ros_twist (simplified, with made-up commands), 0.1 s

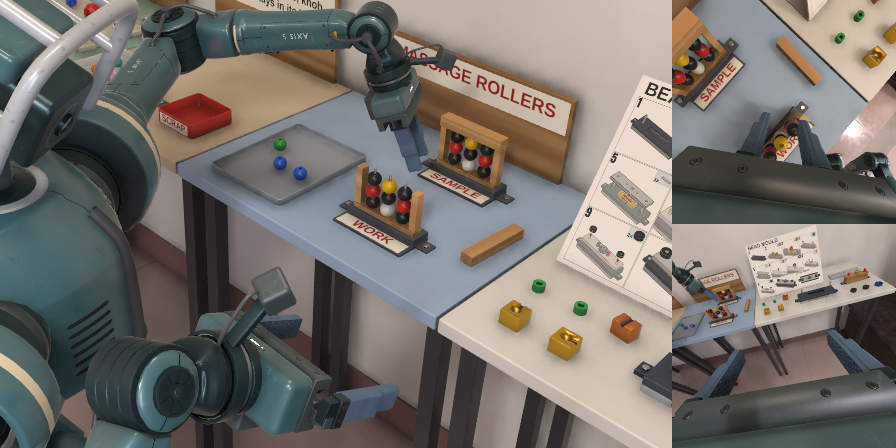R 374 -157 273, 62 66 -42, 73 -68 0, 110. L 470 477 132, 38 -7 -92, -21 -98 -1, 38. Base. Camera 385 -776 820, -2 84 -55, 100 5 4

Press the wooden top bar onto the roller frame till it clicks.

right_twist: {linear: {x: 0.000, y: 0.000, z: 0.000}, angular: {x: 0.00, y: 0.00, z: 0.00}}
right_gripper: {position: 0.110}
left_twist: {linear: {x: 0.089, y: -0.024, z: 0.008}, angular: {x: 0.10, y: 0.02, z: 0.73}}
left_gripper: {position: 0.038}
cmd_vel: {linear: {x: 0.000, y: 0.000}, angular: {z: 0.00}}
